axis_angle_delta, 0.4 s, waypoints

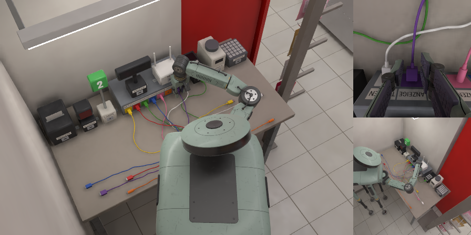R 686 138 50, 7 4 -100, -52 85 0, 30. Base. Camera -577 99 1771, 54 2 -84, 3 -100 -1

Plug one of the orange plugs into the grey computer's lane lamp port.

position: -3.1 -1.9 4.3; rotation: 0.08 0.38 -0.92 0.6; gripper: 2.7
base: 0.0 0.0 0.0
